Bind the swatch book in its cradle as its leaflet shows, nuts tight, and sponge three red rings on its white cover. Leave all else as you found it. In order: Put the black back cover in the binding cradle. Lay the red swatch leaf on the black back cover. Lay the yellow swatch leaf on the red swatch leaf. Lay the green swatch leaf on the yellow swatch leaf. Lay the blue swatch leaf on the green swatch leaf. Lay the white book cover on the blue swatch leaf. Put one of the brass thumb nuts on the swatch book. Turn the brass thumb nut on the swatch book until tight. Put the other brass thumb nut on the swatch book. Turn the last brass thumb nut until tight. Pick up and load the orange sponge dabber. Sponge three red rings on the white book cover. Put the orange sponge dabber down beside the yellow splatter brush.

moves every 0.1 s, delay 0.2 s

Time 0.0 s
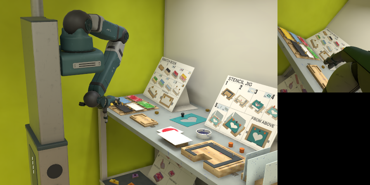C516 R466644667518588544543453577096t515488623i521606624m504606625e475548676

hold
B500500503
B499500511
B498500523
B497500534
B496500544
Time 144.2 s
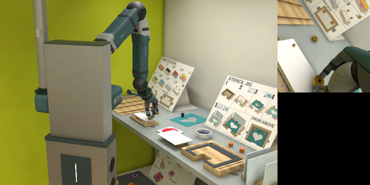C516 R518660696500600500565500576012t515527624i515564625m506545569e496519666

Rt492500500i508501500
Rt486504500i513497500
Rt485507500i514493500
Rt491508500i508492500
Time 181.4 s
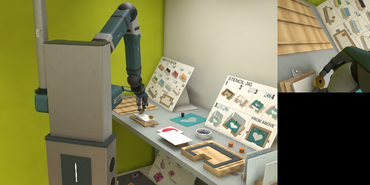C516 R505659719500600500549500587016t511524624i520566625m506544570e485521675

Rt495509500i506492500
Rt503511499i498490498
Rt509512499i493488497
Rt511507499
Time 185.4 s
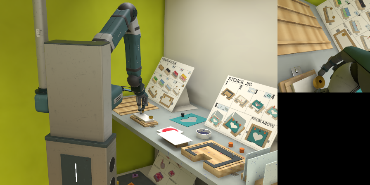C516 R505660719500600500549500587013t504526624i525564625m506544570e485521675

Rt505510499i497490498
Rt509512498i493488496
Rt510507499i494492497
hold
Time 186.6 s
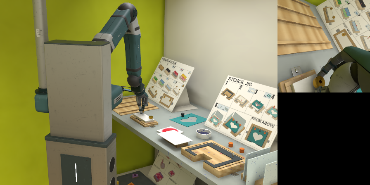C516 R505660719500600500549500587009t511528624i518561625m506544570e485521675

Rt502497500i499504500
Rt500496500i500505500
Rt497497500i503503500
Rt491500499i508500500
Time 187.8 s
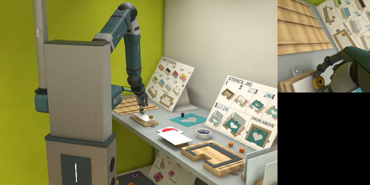C516 R505660719500600500549500587000t502535624i528556625m506545570e485521675

Rt511506499i495493497
Rt511507498i494493496
Rt512508498i494492496
Rt512509497i494492496
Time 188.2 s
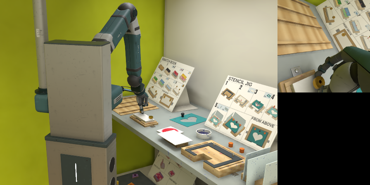C516 R505660719500600500549500587004t505532624i525558625m506545570e485521675

Rt512510497i495491497
Ri496490497
Rt509512497
Rt503498500i498503500
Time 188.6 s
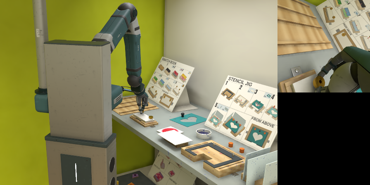C516 R505660719500600500549500587009t512528624i517561625m506544570e485521675

Rt502496499i499505499
Rt499496499i501505499
Rt494499500i506502500
Rt488503500i511498500
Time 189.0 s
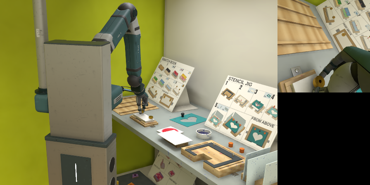C516 R505660719500600500549500587015t514525624i516565625m506545570e485521675

Rt486507500i513494500
Rt491508500i510492500
Rt499509500i503491499
Rt506511499i496489498
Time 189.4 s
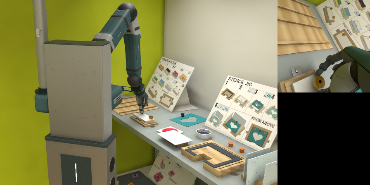C516 R505660719500600500549500587008t500529624i530561625m506545570e485521675

Rt510512499i493488497
Rt510507499i494491497
hold
Rt510506499i494492497
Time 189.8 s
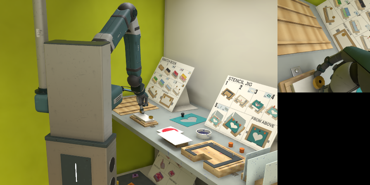C516 R505659719500600501549500587001t502534624i528556625m506545570e485521675

Rt511507498i494492496
Rt511507498i493492496
Rt512509497i494492496
Rt512510497i494491496
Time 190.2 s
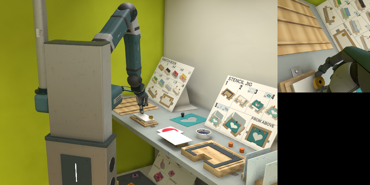C516 R505660719500600501549500587006t505531624i524559625m506545570e485521675

Rt511511497
Rt510511497i498489496
Rt504499500i498501500
Rt503496500i499504500
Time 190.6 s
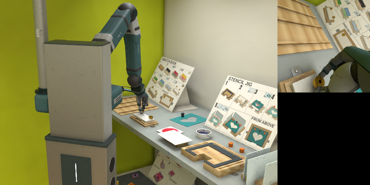C516 R505660719500600500549500587009t512529624i516561625m506544570e485521675

Rt502495500i500505500
Rt497497500i504503500
Rt491501500i510499500
Rt486506500i513495500
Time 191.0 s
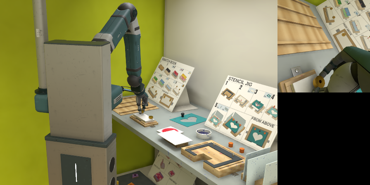C516 R505660719500600500549500587016t514524624i517566625m506545570e485521675

Rt488508500i512493500
Rt495509499i505492499
Rt503510499i498490498
Rt509512499i493488497
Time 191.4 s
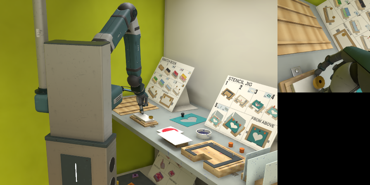C516 R505660719500600500549500587006t499531624i531559625m506545570e485521675

Rt510507500
Rt510506500i494492497
Rt510506499
Rt511507498i494492496
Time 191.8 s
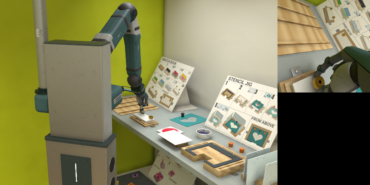C516 R505659719500600501549500587002t502534624i528557626m506544570e485521675

Rt511507498i494492496
Rt512508498i494491496
Rt511509497i494490496
Rt510510497
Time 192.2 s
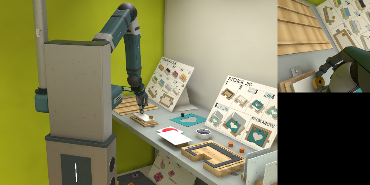C516 R505660719500600500549500587007t507530624i522560625m506545570e485521675

Rt509511496i497489496
Rt503500500i497501500
Rt502497500i499503500
Rt501496500i500505500
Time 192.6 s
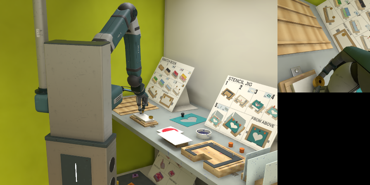C516 R505660719500600500549500587010t514528624i516562625m506544570e485521675

Rt498497499i502504499
Rt492499500i507501500
Rt487504500i512497500
Rt486507500i513493500
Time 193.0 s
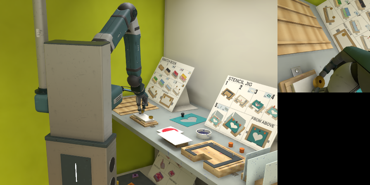C516 R505660719500600500549500587016t512524624i518566625m506545570e485521675

Rt492508500i508492500
Rt500509500i500491499
Rt508511499i495489497
Rt510512498i493488496
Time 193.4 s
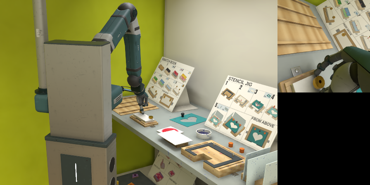C516 R505660719500600500549500587004t499532624i530558625m506545570e485521675

Rt510506499i495492497
hold
Rt510506499i495493497
Rt510507498i494493496
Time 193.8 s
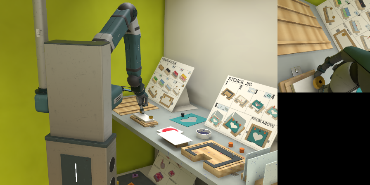C516 R505660719500600501549500587001t503534624i527556625m506545570e485521675

Rt512507497i494493496
Rt512508497i494492496
Rt511510497i495491497
Rt510511497i496490497
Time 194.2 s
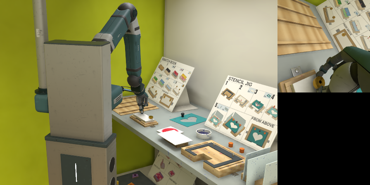C516 R505660719500600500549500587007t508530624i521560625m506545570e485521675

Ri498490497
Rt503498500i498502500
R500500500t502496500i499505500
Rt500496500i500505500
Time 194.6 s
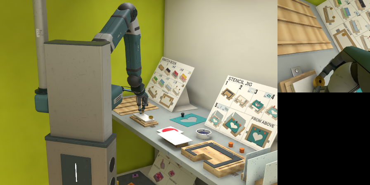C516 R505660719500600500549500587010t514528624i516562625m506545570e485521675

Rt495498500i505503500
Rt489502500i511499500
Rt486506500i514494500
Rt489508499i510492499
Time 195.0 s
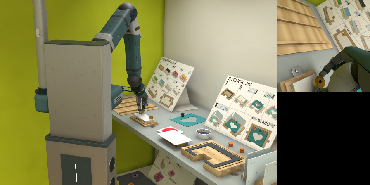C516 R505660719500600500549500587015t509525624i521566625m506545570e485521675

Rt496509500i503492499
Rt505510499i497490498
Rt509511499i493488497
Rt510507499i494491497
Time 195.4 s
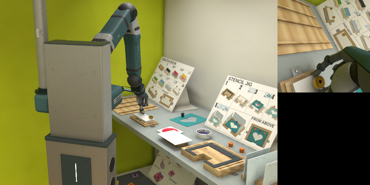C516 R505660719500600500549500587001t501534624i529557625m506545570e485521675

Rt510506499i495492497
Rt510506499i495493497
Rt511506498i495493496
Rt511507498i494493496
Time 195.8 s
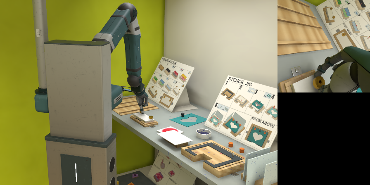C516 R505660719500600501549500587002t503533624i527557625m506545570e485521675

Rt512508497i494492496
Rt512509497i495491496
Ri495491497
Rt510512497
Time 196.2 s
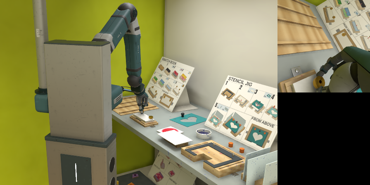C516 R505660719500600500549500587008t509529624i520560625m506545570e485521675

Rt504500500i497501500
Rt502497500i499504500
Rt501496500i500505500
Rt497497500i503503500
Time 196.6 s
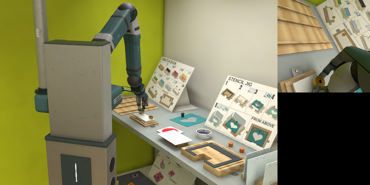C516 R505660719500600500549500587012t514527624i516563625m506545570e485521675

Rt491500500i508500500
Rt487504500i513496500
Rt487507500i513493500
Rt493508499i507492499
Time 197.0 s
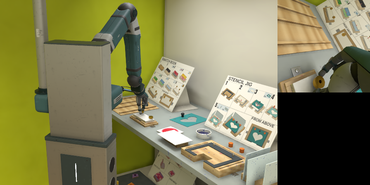C516 R505660719500600500549500587014t506525624i523565625m506545570e485521675

Rt501510499i499491498
Rt508512499i494489497
Rt509511499i493489497
Rt510506500i495492498
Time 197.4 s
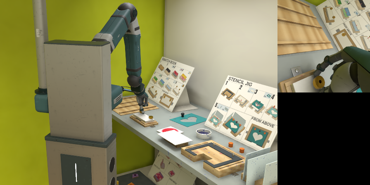C516 R505660719500600500549500587001t501534624i529556624m506545570e485521675

Rt510506499i495492497
Ri494492496
Rt511507498i494492496
Rt512508497i494492496
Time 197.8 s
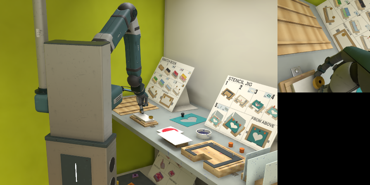C516 R505660719500600501549500587003t504533624i526557625m506545570e485521675

Rt512509497i494492496
Rt512510497i495491496
Ri496490496
Rt509512497
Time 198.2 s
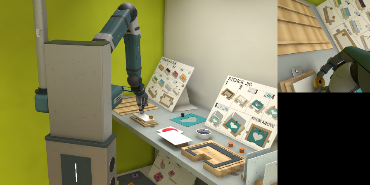C516 R505660719500600500549500587009t510529624i519561625m506545570e485521675

Rt503498500i498503500
Rt502496499i500505500
Rt500496499i502505500
Rt494499500i506502500
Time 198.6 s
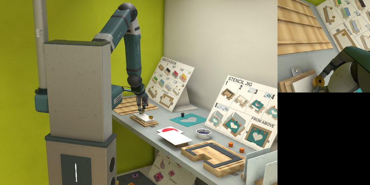C516 R505660719500600500549500587013t514526624i515564625m506545570e485521675

Rt488503500i511497500
Rt486507500i513493500
Rt490508500i509492500
Rt498509500i502492499
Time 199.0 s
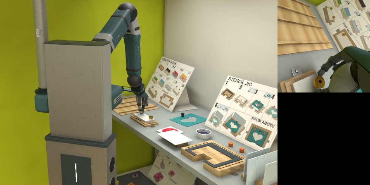C516 R505660719500600500549500587012t504527624i526563625m506545570e485521675

Rt506511499i496490497
Rt510512499i494488497
Rt510507499i494491497
Rt510506499
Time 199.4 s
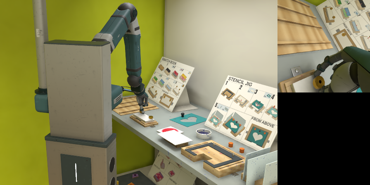C516 R505660719500600500549500587001t501535624i529557625m506545570e485521675

Rt511506499i494492496
Ri494492496
Rt512507498i494492496
Rt512508497i494491496
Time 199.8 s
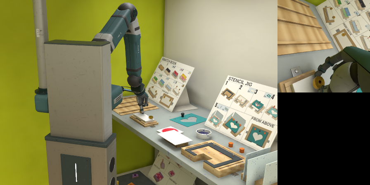C516 R505660719500600501549500587003t504533624i525558625m506545570e485521675

Rt512509497i495490496
Rt512510497i496490496
hold
Rt505498500i498502500
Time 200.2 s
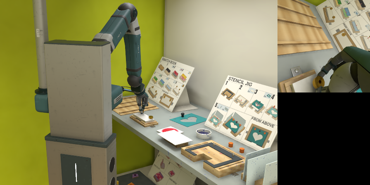C516 R505660719500600501549500587008t510529624i518561625m506545570e485521675

Rt503496500i499504500
Rt502495500i500505500
Rt497497500i504503500
Rt491501500i510499500
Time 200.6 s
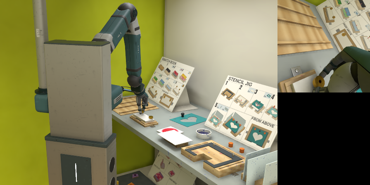C516 R505660719500600500549500587014t514525624i516565625m506545570e485521675

Rt486506500i513495500
Rt487508500i511493500
Rt495509499i505492499
Rt504510499i498490498
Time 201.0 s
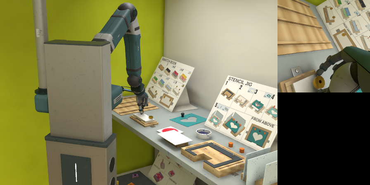C516 R505660719500600500549500587010t501528624i529562625m506545570e485521675

Rt509512499i493488497
Rt511507500
hold
Rt510506499i495492497
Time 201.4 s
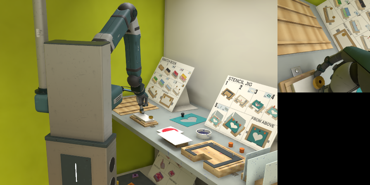C516 R505660719500600500549500587001t502534624i528557625m506545570e485521675

Rt510507498i495492496
Rt510507498i494492496
Rt511508497i494492496
Rt511509497i494491496
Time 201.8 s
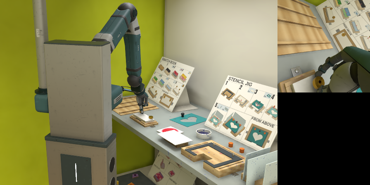C516 R505660719500600500549500587005t506531624i524559625m506545570e485521675

Rt510510496i495490496
Rt509511496
Rt503500500i497501500
Rt502497500i499504500
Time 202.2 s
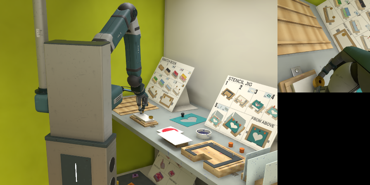C516 R505660719500600500549500587009t513528624i516561625m506545570e485521675

Rt501496500i500505500
R500500500t498497500i502504500
Rt492499500i507501500
Rt487503500i512497500
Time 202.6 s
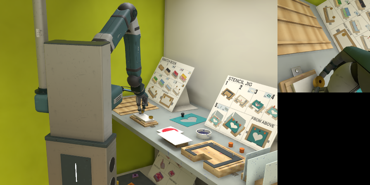C516 R505660719500600500549500587015t514525624i516566625m506545570e485521675

Rt486507500i513493500
Rt492508500i508492500
Rt500510500i501491499
Rt508512499i495489497
